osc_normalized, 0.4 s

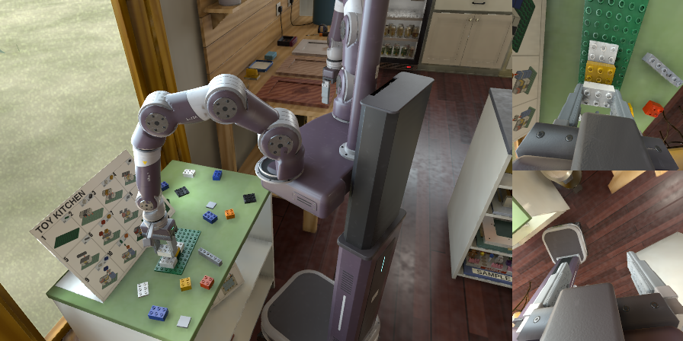R 262 -397 305, 0 0 -100, 0 -100 0, 94. L 329 441 73, 0 -1 -100, -87 -49 1, 46. Base. Camera -430 780 945, 56 -57 -60, -74 -67 -5

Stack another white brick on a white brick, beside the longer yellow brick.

[0.000, 0.000, 0.000, 0.000, 0.000, 0.000, -1.00, -0.010, 0.031, -0.008, 0.006, -0.002, 0.021, 0.23, 0.000, 0.000, 0.000]
